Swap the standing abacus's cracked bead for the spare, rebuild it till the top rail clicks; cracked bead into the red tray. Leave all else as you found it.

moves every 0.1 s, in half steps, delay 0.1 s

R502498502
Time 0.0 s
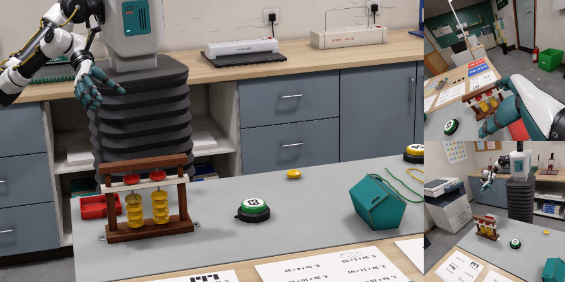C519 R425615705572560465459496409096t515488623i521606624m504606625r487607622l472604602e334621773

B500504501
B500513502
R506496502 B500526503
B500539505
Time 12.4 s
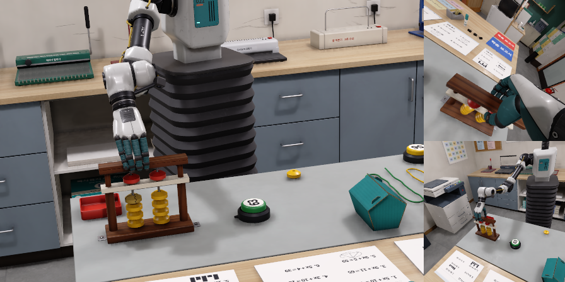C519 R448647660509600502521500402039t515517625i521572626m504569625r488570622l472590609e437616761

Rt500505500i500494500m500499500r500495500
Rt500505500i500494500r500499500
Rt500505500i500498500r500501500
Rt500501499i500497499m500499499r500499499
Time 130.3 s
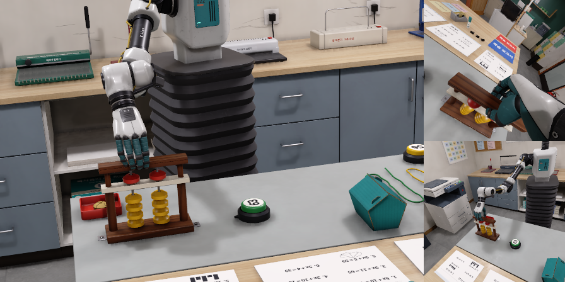C519 R448647660509600501526499403025t516526624i520566625m504566624r488565621l472563609e435617760

R502528502l500498500
R500534502502502500500
R500538502t508554467i501468486m501485494r500493498l501499499
R500538502
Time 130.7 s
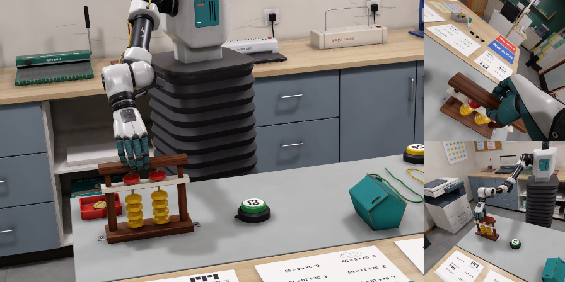C519 R449647660509600500526497403025t515525624i519565625m504565624r488565621l472563610e436617760

R500538502l501497499
hold
hold
hold
hold
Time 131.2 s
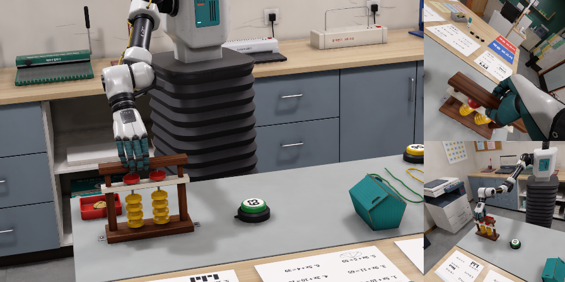C519 R448648660509600499526497403025t516525624i519565625m504565624r488564621l473563609e436617760

R500524504
R500514504
R502504504
R502494504
R502490504
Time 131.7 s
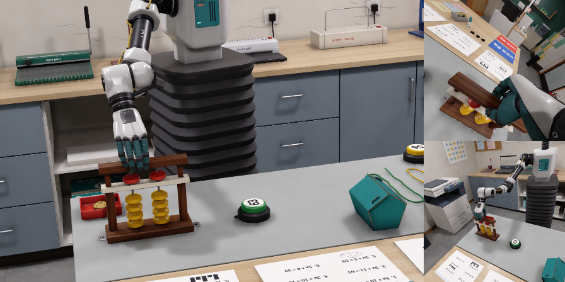C519 R448648660508600501526499403025t516525624i519565625m504565624r488564621l473563609e436617760

R500486504
R500486504
hold
hold
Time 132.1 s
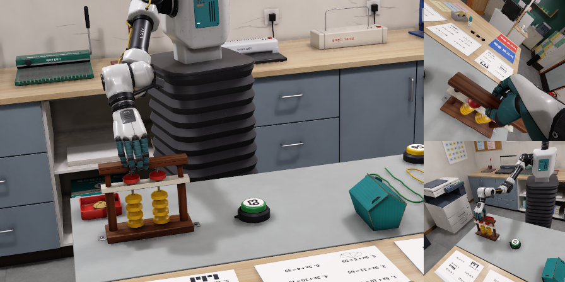C519 R448648660509600502526499403025t516525624i519565625m504565624r488565621l473563609e435617760

R500492504t503532489i501483495m500492498r500496499l500499500
R500496504t500499500i500499500m500499500r500499500l500499500
Rt500498500i500502500m500502500r500502500l500502500
Rt500497500i499504500m500504500r500504500l500504500
Rt500491499i500510500m500511500r500511500l500512500
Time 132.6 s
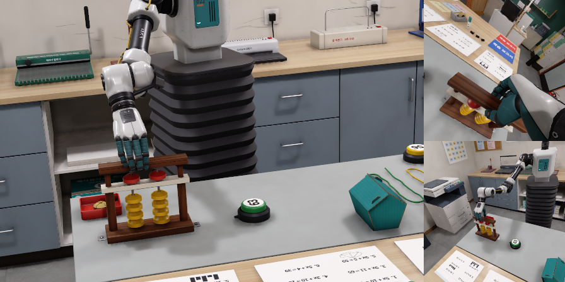C519 R448647659509600501525499403029t516522625i519567625m504566625r487566622l473564609e435617760

R502496504t499497500i501504500m500505500r500504500l500507500
R502476502t499490500i501513500m500514501r500513500l500515500
R502452506t499486500i501516500m500517501r500517500l500518499
R497426522t500488500i501513500m500513500l500515499
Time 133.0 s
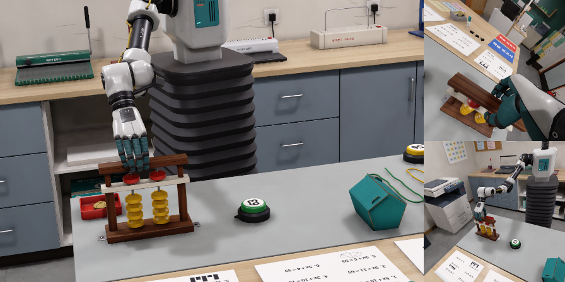C519 R448646660509600501525499403045t516516624i520576626m504576625r487575622l473576610e436617760

R491416544
R484418564t500498500
R484432576
R486448568
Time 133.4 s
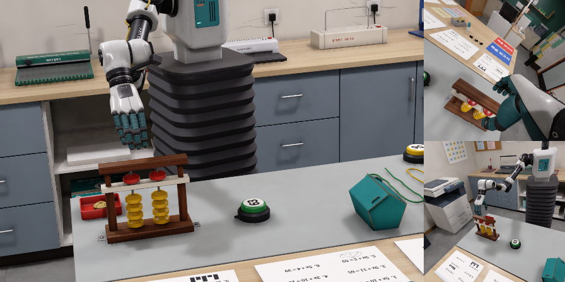C519 R447631666508600501525499403070t515504624i520589626m504589625r487590622l473591608e430617761

R489464552
R495480528t500501500
hold
R502496504
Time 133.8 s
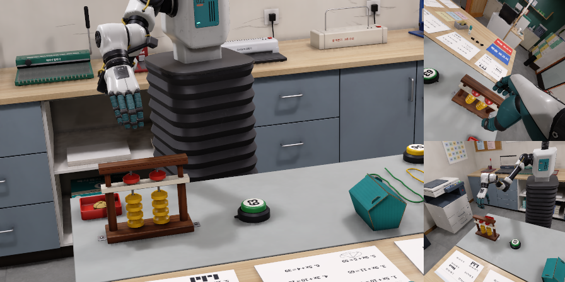C519 R444624677508600501525499403070t515504624i520589626m504589625r487590622l473591608e421619765

hold
hold
hold
hold
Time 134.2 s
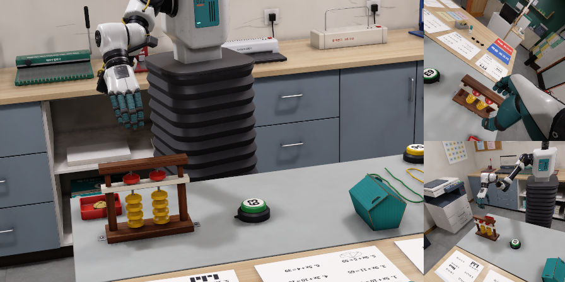C519 R445624677509600501525499403070t515504624i520589626m504589625r487590622l473591608e421619765

hold
R502496502
hold
hold
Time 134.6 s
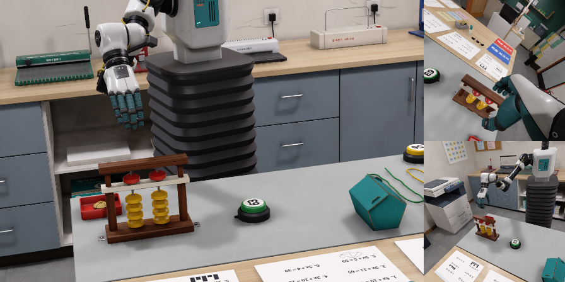C519 R445624677509600502525499403070t515504624i520589626m504589625r487590622l473591608e421619765

hold
hold
hold
hold
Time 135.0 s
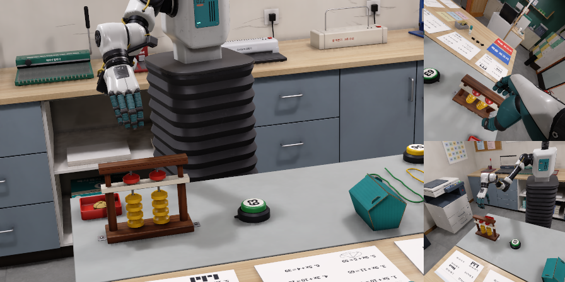C519 R445624677509600501525499403070t515504624i520589626m504589625r487590622l473591608e421619765

done
